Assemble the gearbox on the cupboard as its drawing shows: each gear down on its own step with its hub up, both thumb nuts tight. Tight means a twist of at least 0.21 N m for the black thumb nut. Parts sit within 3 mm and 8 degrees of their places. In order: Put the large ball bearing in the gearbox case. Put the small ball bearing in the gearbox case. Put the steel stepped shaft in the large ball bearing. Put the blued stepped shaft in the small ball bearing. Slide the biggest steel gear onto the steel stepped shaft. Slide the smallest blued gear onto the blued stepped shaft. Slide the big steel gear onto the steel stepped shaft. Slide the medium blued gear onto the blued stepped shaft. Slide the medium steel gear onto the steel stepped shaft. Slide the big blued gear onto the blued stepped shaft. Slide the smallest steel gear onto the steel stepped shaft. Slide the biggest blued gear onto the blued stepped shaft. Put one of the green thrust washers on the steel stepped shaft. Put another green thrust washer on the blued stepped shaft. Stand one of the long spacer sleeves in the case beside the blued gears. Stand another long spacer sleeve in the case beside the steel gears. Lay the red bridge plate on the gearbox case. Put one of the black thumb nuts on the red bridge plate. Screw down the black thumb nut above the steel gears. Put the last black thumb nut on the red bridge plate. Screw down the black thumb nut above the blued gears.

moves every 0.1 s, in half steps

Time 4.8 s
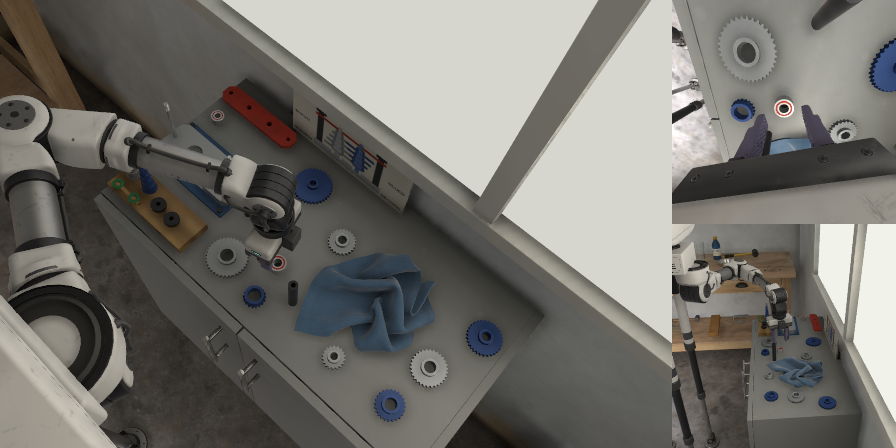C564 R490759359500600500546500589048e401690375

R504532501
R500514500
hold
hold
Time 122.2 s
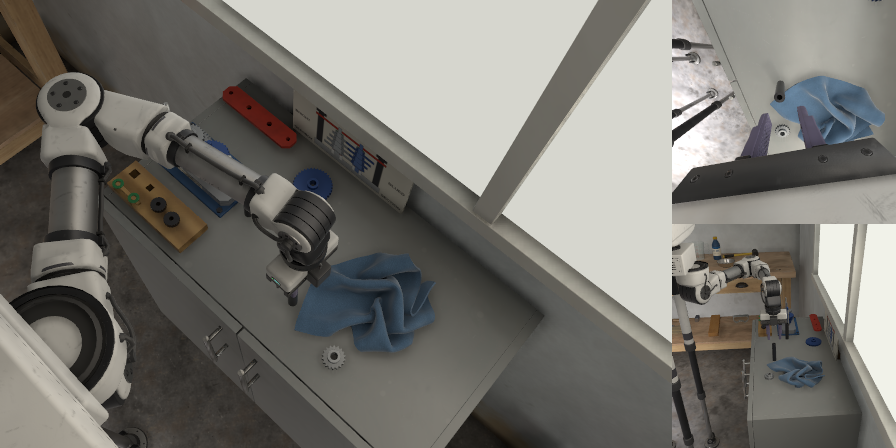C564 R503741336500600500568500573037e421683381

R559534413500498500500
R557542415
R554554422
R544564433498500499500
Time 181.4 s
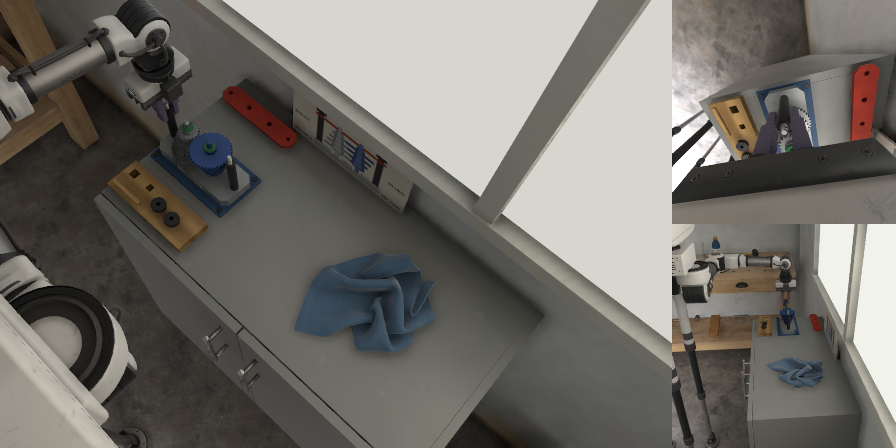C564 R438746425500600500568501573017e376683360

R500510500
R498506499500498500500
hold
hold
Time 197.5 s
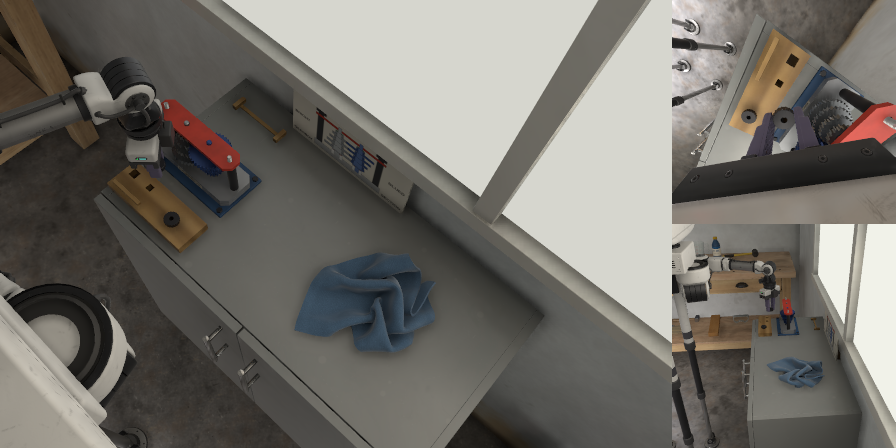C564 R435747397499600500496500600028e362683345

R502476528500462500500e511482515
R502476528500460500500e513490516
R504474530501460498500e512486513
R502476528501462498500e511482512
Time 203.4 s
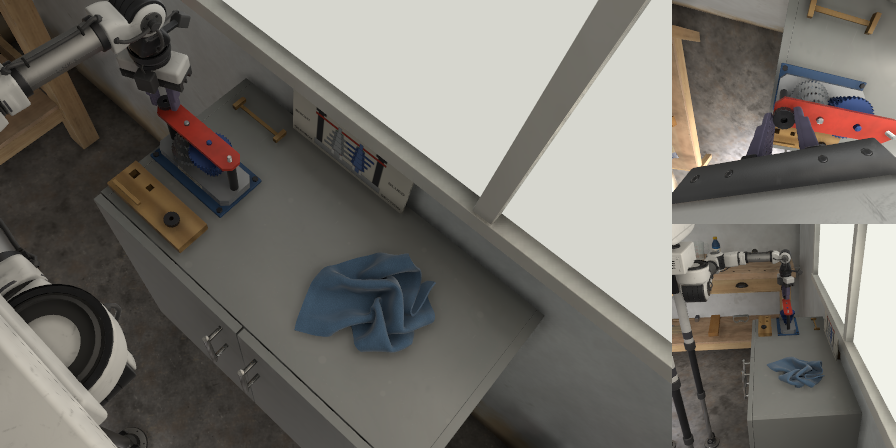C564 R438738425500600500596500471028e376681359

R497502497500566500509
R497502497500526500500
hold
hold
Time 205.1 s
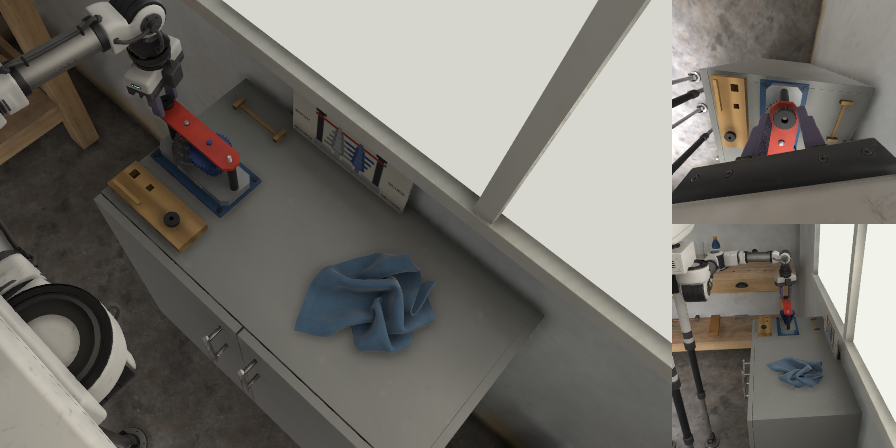C564 R438738425500600499539501592037e375680359

R500500500500386500500e502492501
R500500500500386500500
R500500500500388500500e500486497
R500500500500388500500
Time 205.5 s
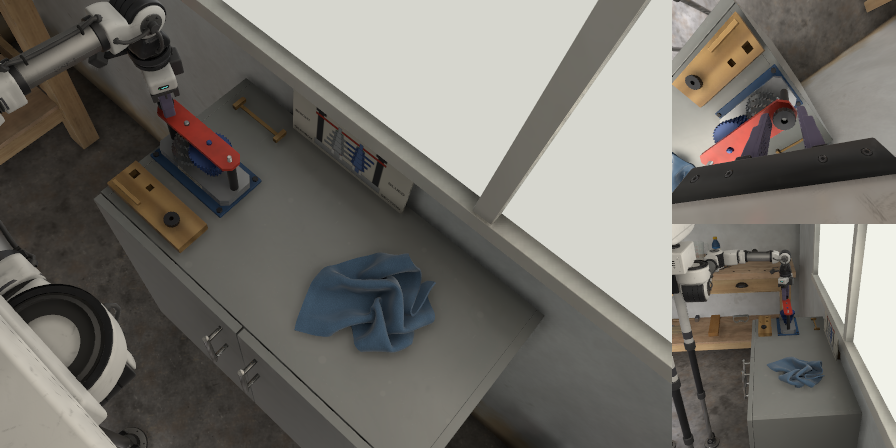C564 R438738425500600500459500591037e375679359

R500500500500386500500
R500498500498386499500e502492501
R500500500498386499500
R500500500500386500500e503490503
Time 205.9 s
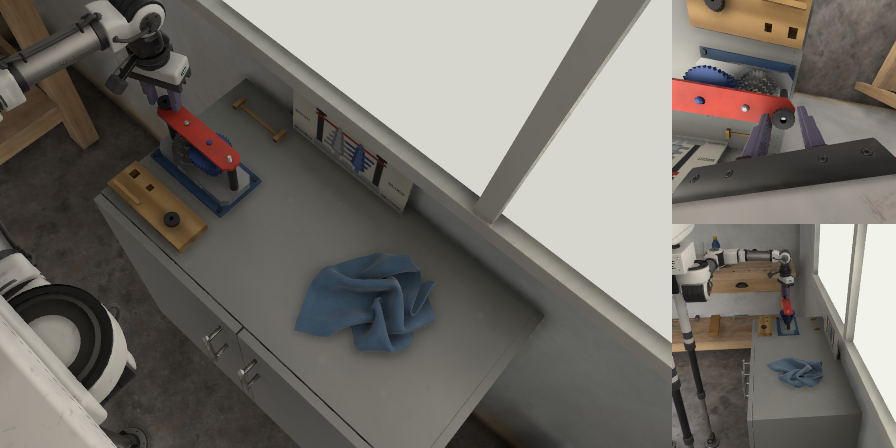C564 R438738425500600499405500532037e376677359

R500502500500386500500
R500500500500386500500e500486497
R500500500500386500500
R500498500500386500500
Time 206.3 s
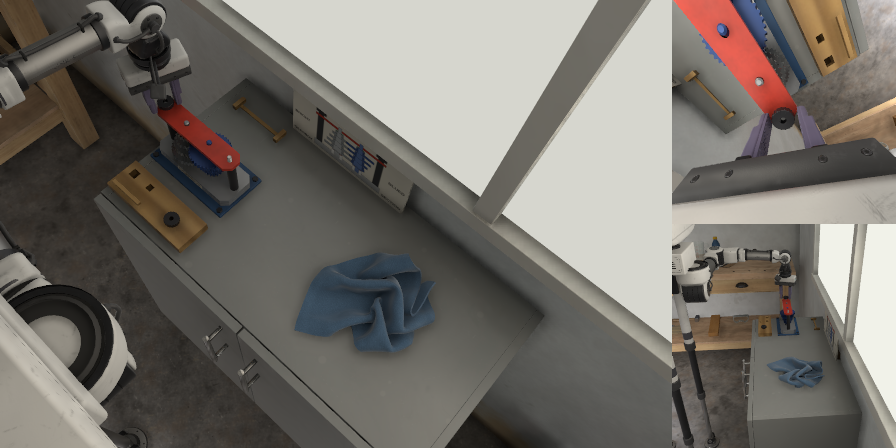C564 R438738425500600500418500443037e376675359

R500500500498386499500e502492501
R500500500498386499500
R500500500500388500500e503484500
R500502500500388500500
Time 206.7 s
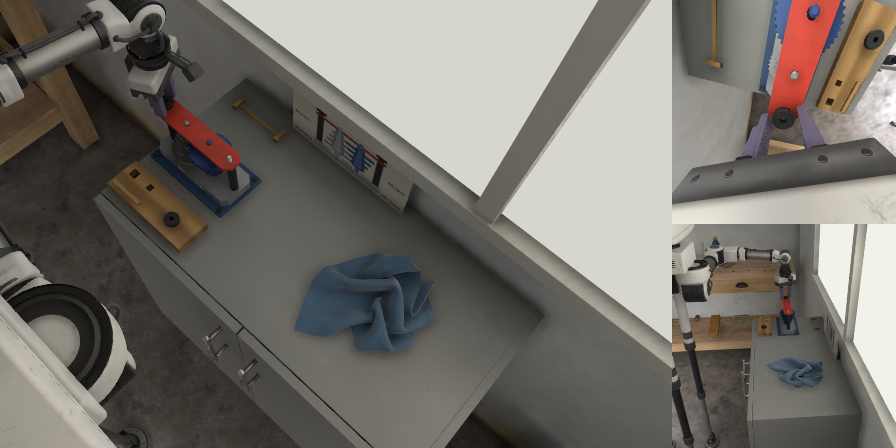C564 R438738425500600499485499401037e376673359

R500500500500386500500e503486500
R500498500500394500500
R500500500500432500500
R500500500500474500500
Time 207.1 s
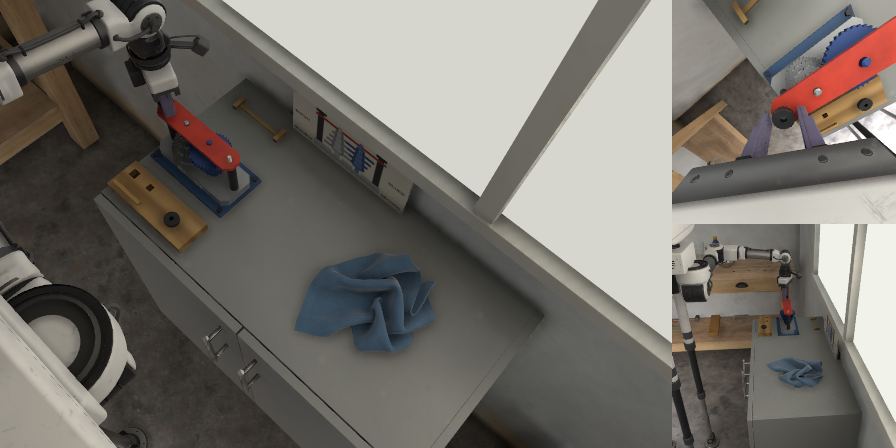C564 R438738425500600499545499411037e376671359

R500500500
R500500500500500500482
hold
hold
hold
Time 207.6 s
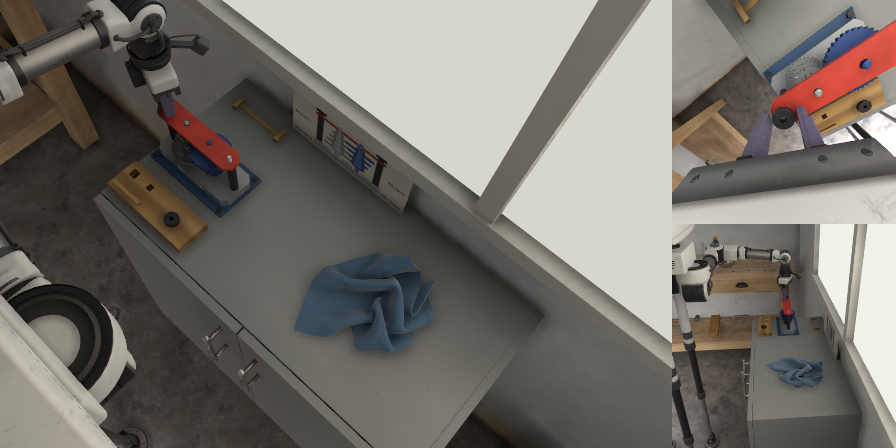C564 R438738425500600499545499411029e376671359

hold
hold
R500500500500508500500
R500500500500546500500e500500500
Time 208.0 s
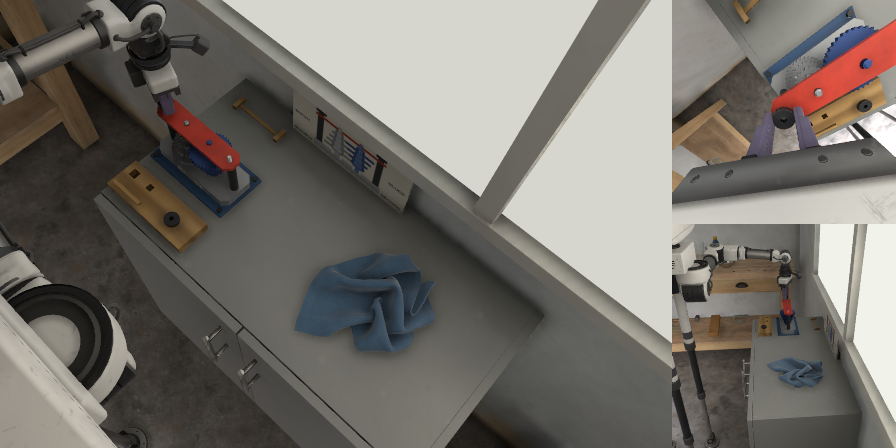C564 R438738425500600499543499410028e376671359

R500500500500588500500
R500500500500608500500e499512502
R501500498500612500500
R501500498500614500500e497506497
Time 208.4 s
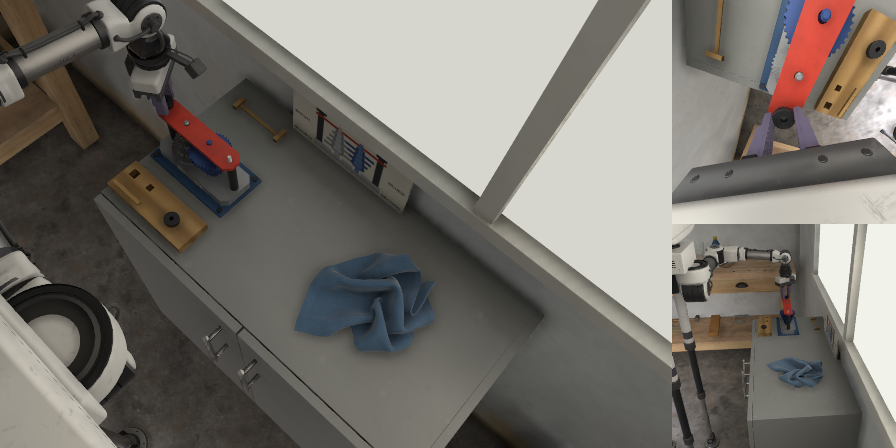C564 R438738425500600499485499401027e376673359

R501500498500614500500
R500500497500614500500e499512502
R500500497500614500500e499512502
R500500497500614500500
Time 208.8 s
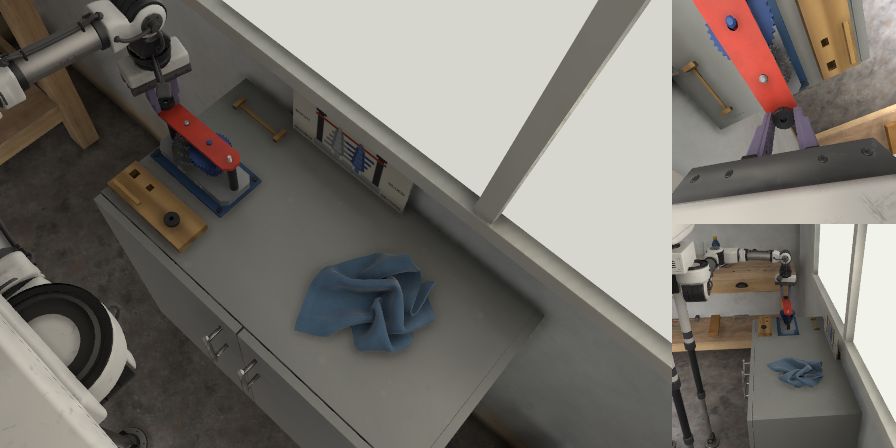C564 R438738425500600500412500453027e376675359

R500500497500614500500e497506497
R500500497500614500500
R500500497500614500500e497504497
R500500497500614500500
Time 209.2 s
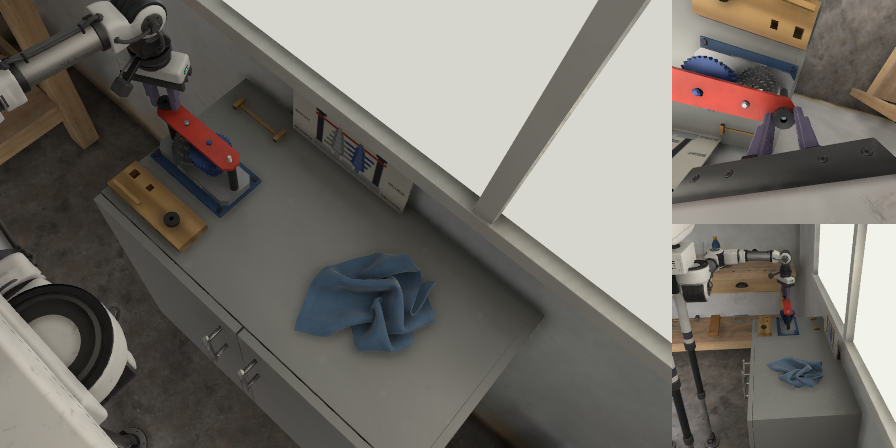C564 R438738425500600500403500523027e376677359

R500500497500614500500
R497500497500614500500e498504499
R497500497499614502500
R497500497499612502500
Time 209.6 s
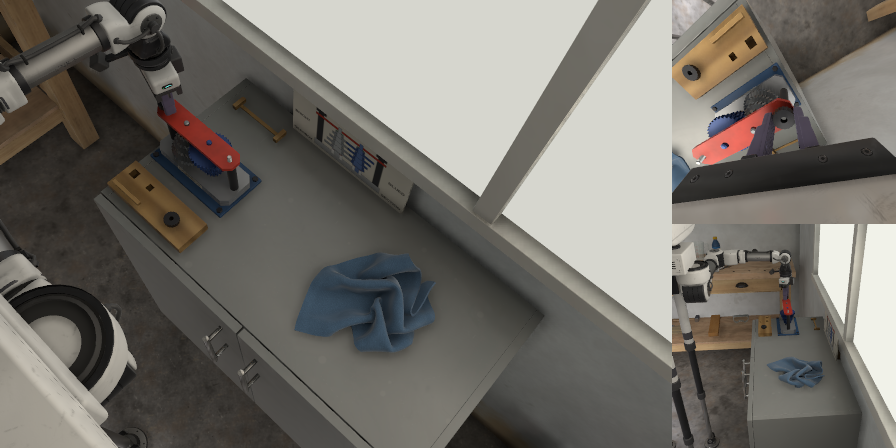C564 R438738425500600500460500592027e376679359

R497500497500612500500e498504499
R498500499500614500500
R498500499500614500500e498500499
R498500499502614501500
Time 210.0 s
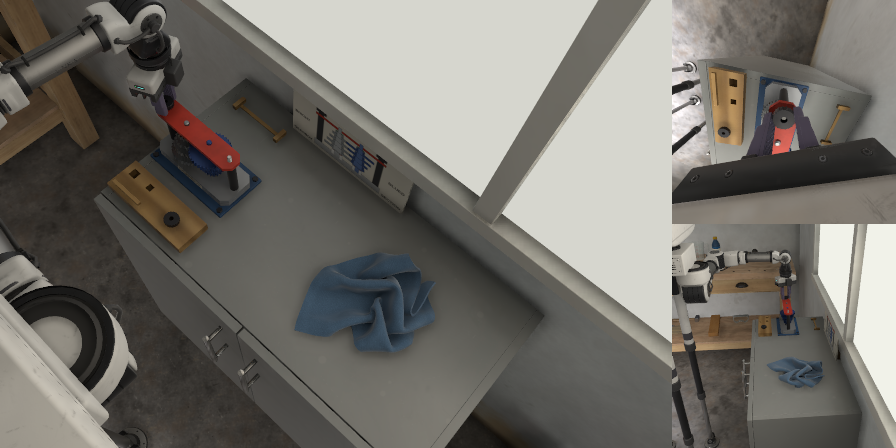C564 R438738425500600499530500595027e376680359

R497500500502614501500
R497500500500614500500e498504499
R497500500500614500500
R497500500502612501500e497502497
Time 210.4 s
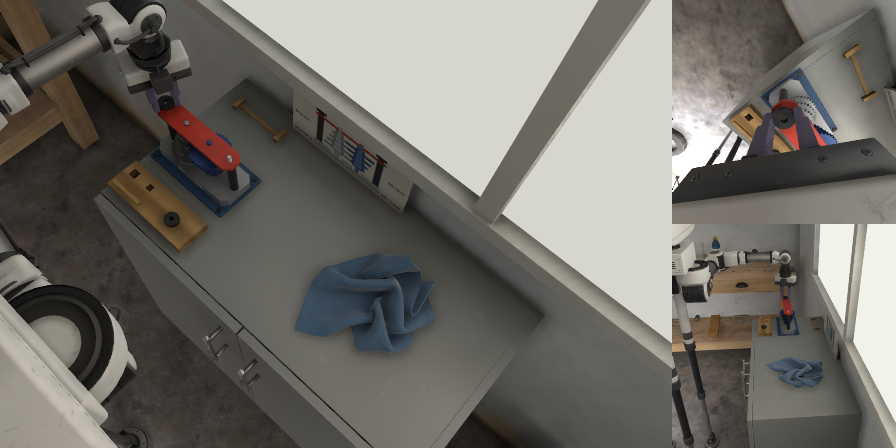C564 R438738425500600499594500533027e376681359

R498500499502612501500
R498500499500614500500e498502499
R498500499500608500510
R498500499500568500500
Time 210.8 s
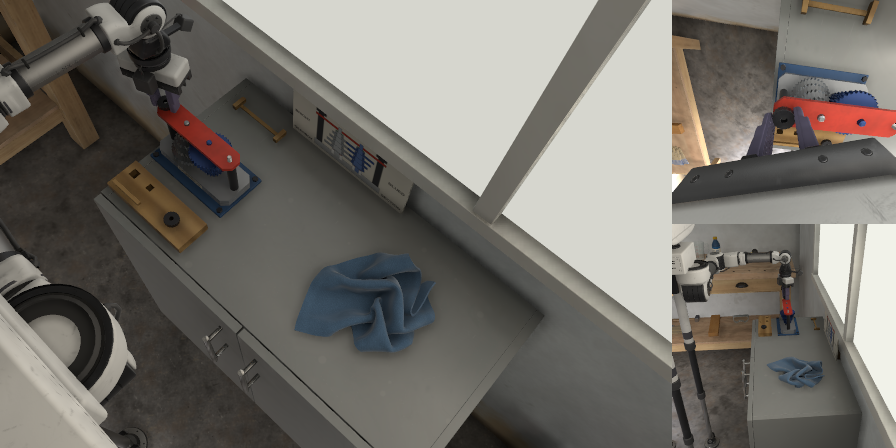C564 R438738425500600500589500455027e375682359

R498500499500526500500
R500500500
hold
hold
hold
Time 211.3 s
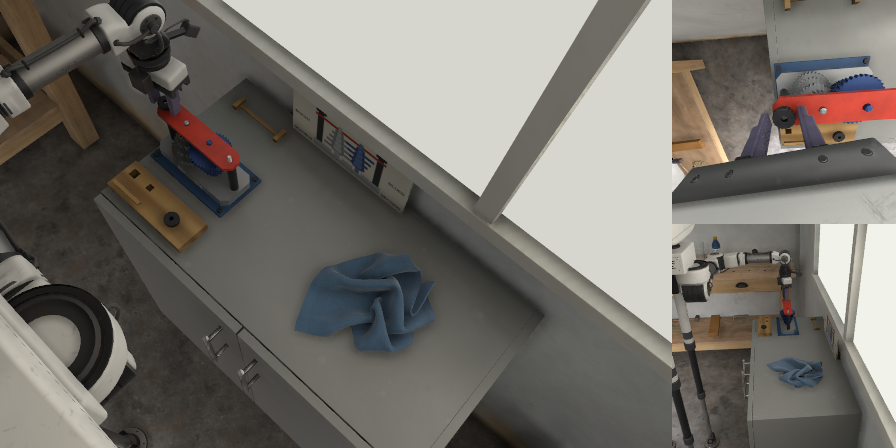C564 R438738425500600500583500445037e375683359

R500500500500454500500e502492501
R500500500500408500500
R500500500500388500500e502494501
R500500500500386500500
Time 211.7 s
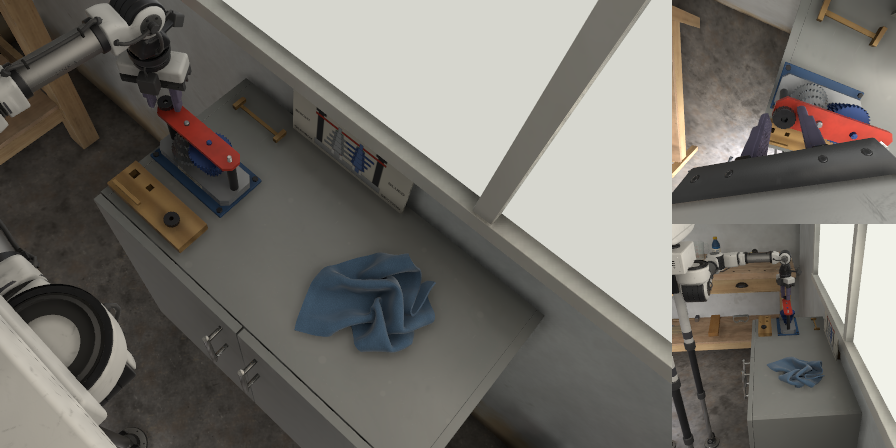C564 R438739425500600500599500484037e375682359

R500500500500386500500e502496501
R500500500500386500500e502494501
R500500500500386500500
R500500500500386500500e502494501
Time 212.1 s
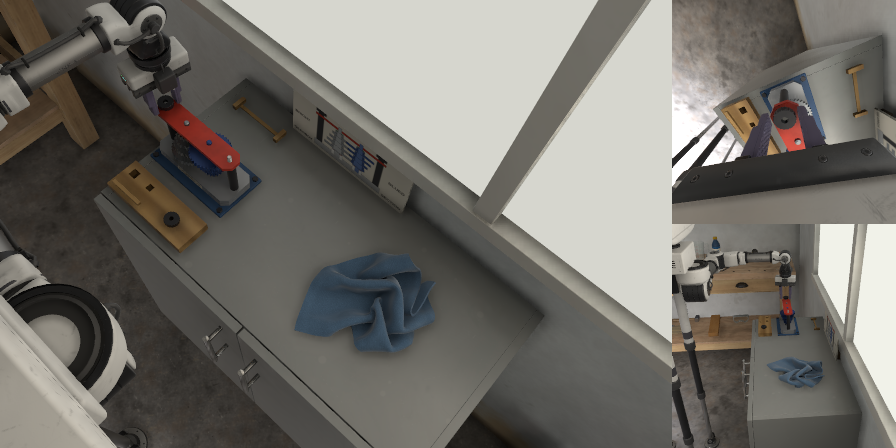C564 R438738425500600500572500569037e375681359

R500500500498386499500
R500500500500388500500e502492501
R500500500500388500500e502492501
R500500500500386500500e502490501
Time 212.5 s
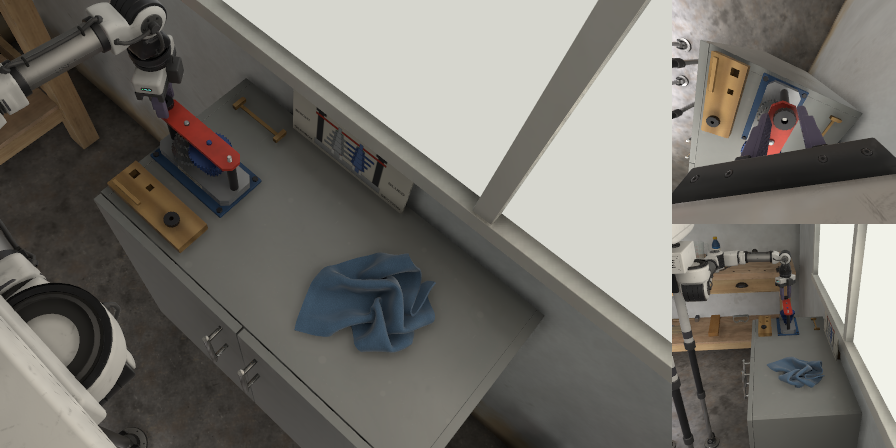C564 R438739425500600500499500600037e375680359

R500500500500386500500
R500500500500386500500e500490497
R500500500500386500500
R500498500500386500500e502494501
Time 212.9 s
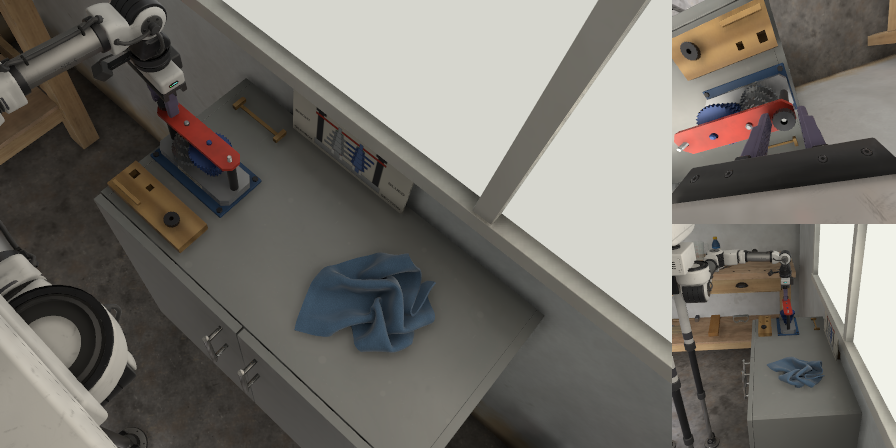C564 R438739425500600500426500567037e376678359

R500498500498386499500e500490500
R500502500498386499500
R500502500500386500500e500492497
R502498501500386500500
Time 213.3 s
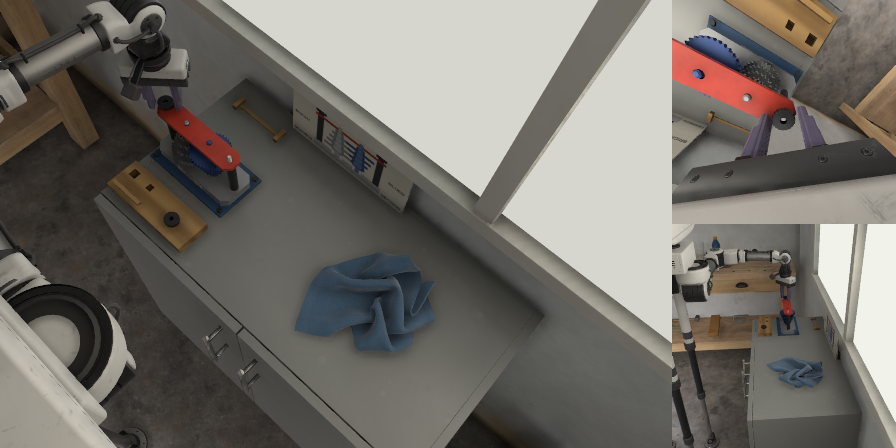C564 R438739425500600499400500490037e376677359

R500500500500386500500e502492501
R500498500500388500500
R500500500500388500500e500486497
R500502500500386500500
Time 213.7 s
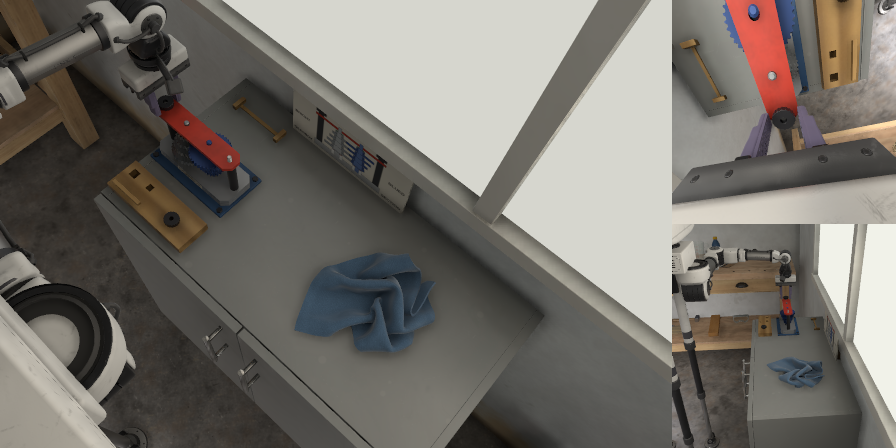C564 R438739425500600500439500421037e376675359

R500500500500386500500e501486498
R500498500500386500500
R500500500500386500500e500486497
R500500500500394500500
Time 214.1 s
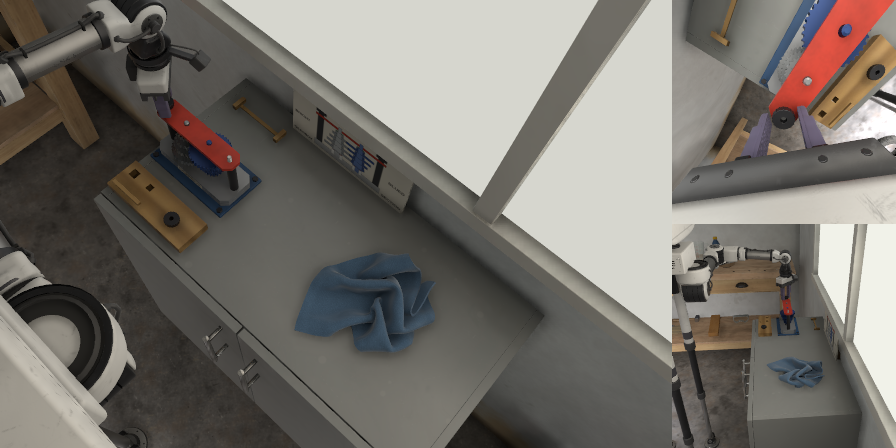C564 R438738425500600500517500401037e376672359

R500500500500432500500
hold
hold
R500500500500500500482
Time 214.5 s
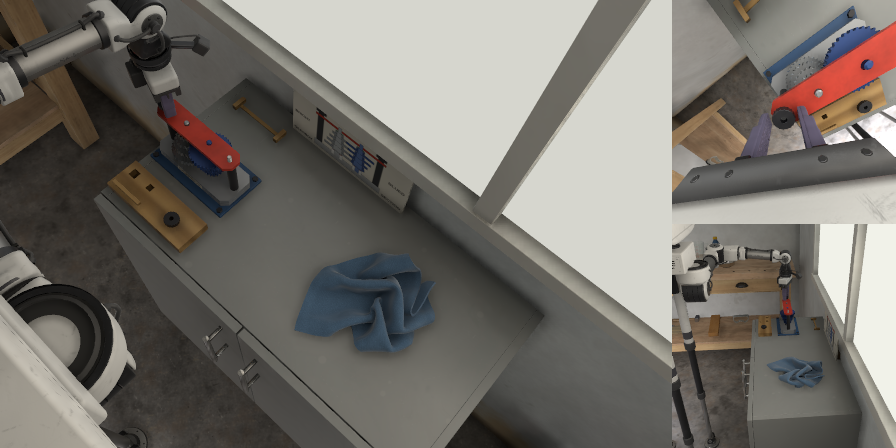C564 R438738425500600499545500411037e377672359

hold
hold
hold
hold
hold
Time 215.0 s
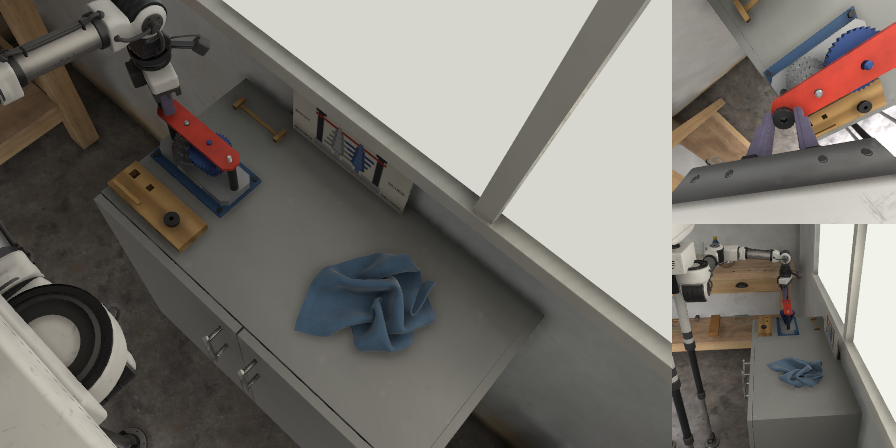C564 R438738425500600499546500411027e377672359

R500500500500508500500
R500500500500546500500e498502499
R500500500500588500490
R500500500500608500500e499512502
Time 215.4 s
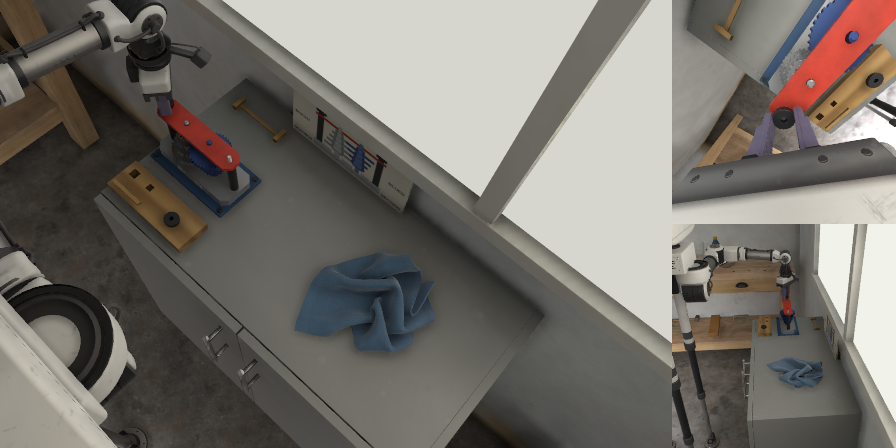C564 R438738425500600499505499400027e376673359

R500500500500612500500
R501500498500614500500e498506499
R501500498500614500500
R500500497500614500500e499512502
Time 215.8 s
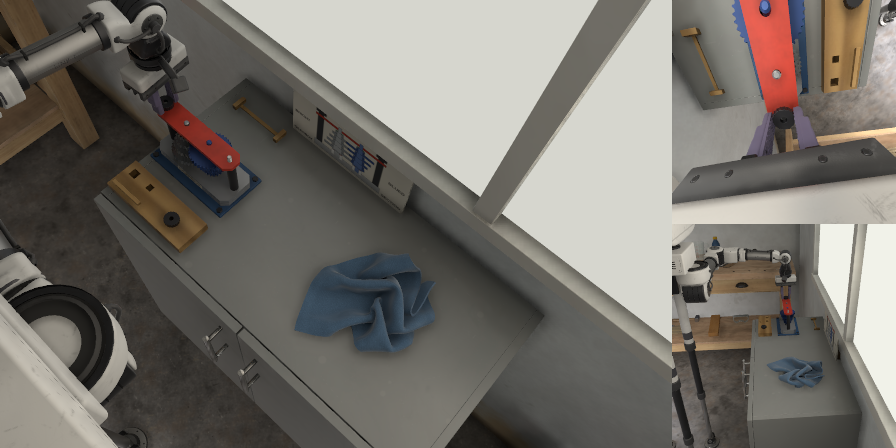C564 R438739425500600500439499421027e376675359

R500500497500614500500e497512500
R500500497500614500500e497504497
R500500497500614500500
R500500497500614500500e497506497
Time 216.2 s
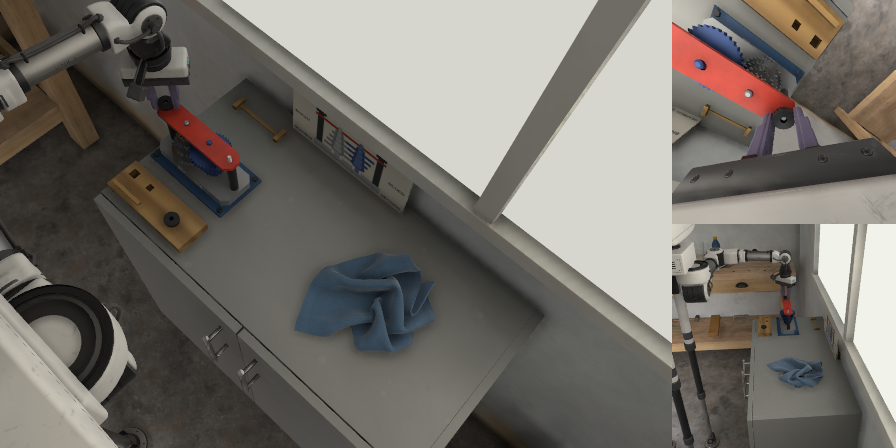C564 R438739425500600500400500502027e376677359

R500500497500614500500
R498500499500614500500e500510503
R498500499499614502500
R498500499500614500500e498502499
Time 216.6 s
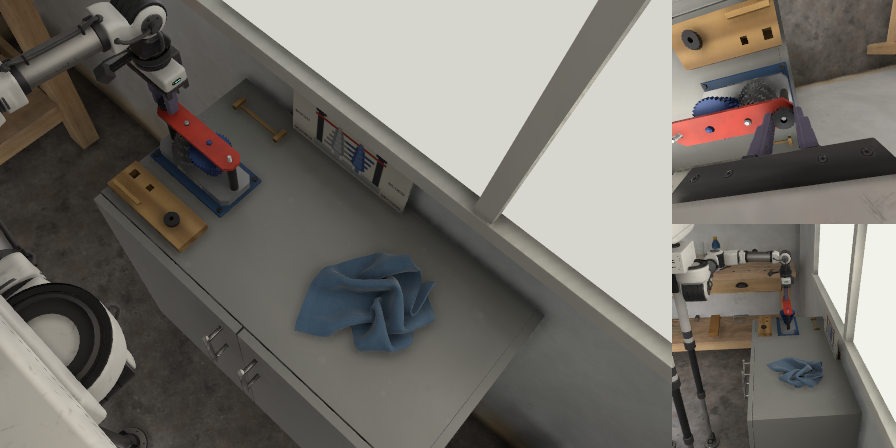C564 R438739425500600500434500575027e376679359

R498500499500614500500
R498500499500614500500
R498500499500614500500e498502499
R498500499502614501500
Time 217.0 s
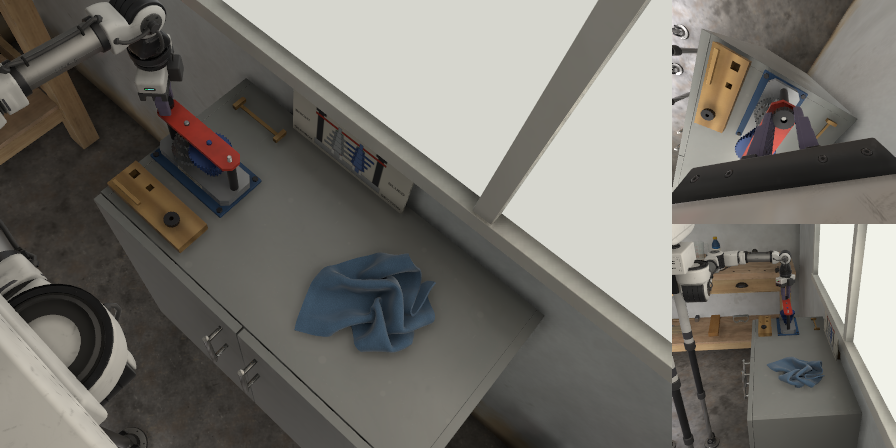C564 R438739425501600499510501600027e375680359

R498500499502614501500
R498500499502614501500e498504499
R498500499500614500500
R498502499500614500500e498502499
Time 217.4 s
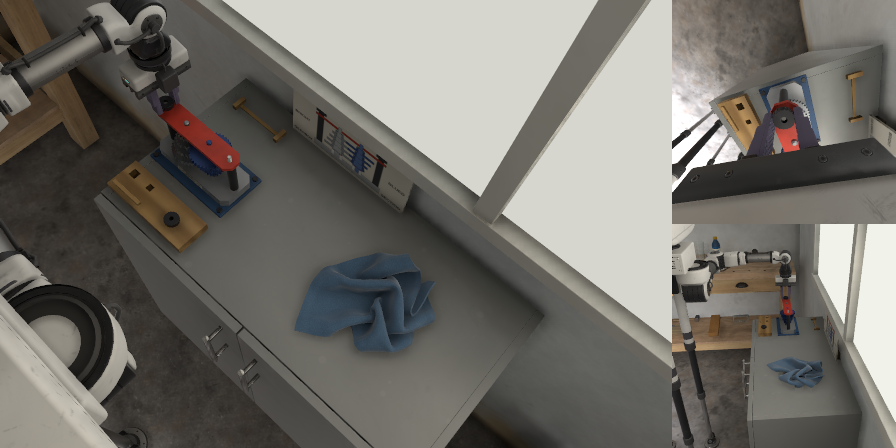C564 R438739425500600499573500568027e376681359

R498502499500614500500
R498502499500614500500e498502499
R498502499500614500500
R498502499500614500500e498502499
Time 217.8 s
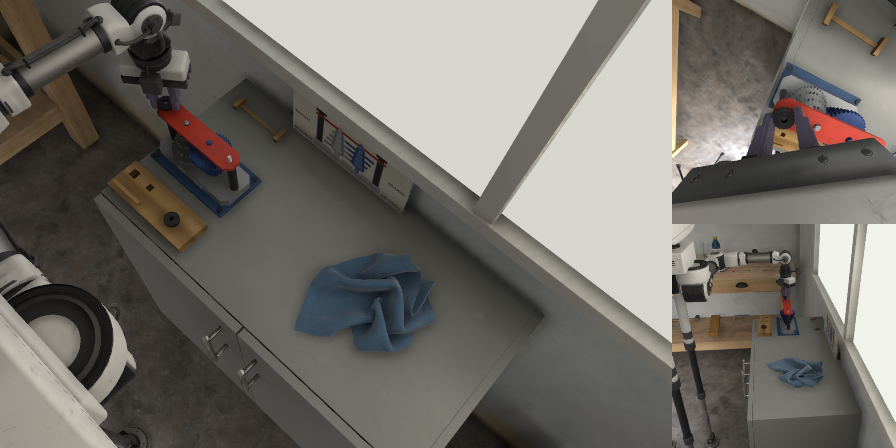C564 R438739425500600499598500482027e376682360

R498502499500606500510
R498502499500568500500
hold
hold
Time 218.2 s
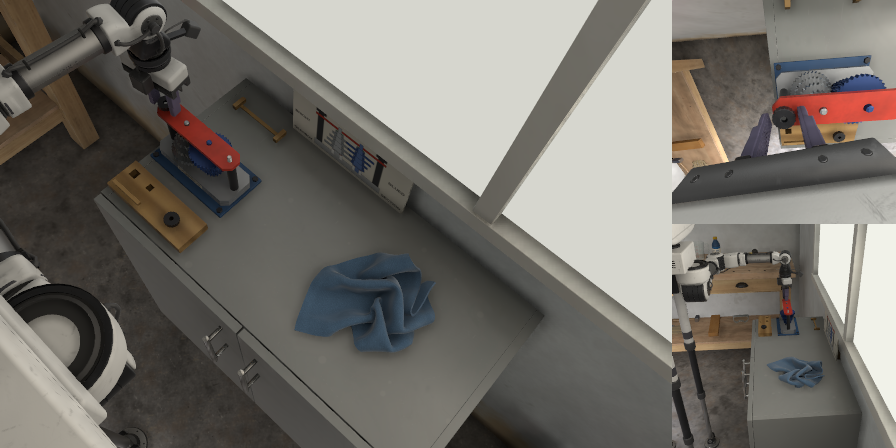C564 R438739425500600499583500445037e375683359

hold
hold
R502498501500454500500e502496501
R502498501500408500500e502494501
R500500500500388500500e500494500
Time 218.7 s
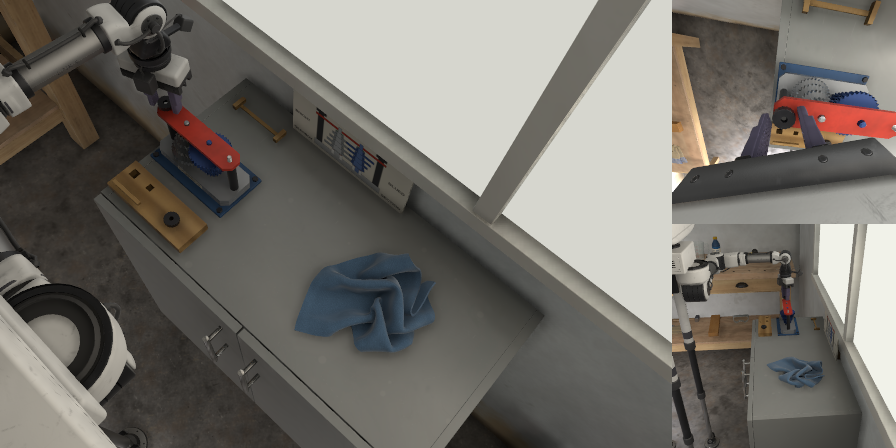C564 R438739425500600499597500474037e376682360

R500502500500388500500
R500500500500386500500e500496500
R500500500500386500500
R500500500500386500500e500494500
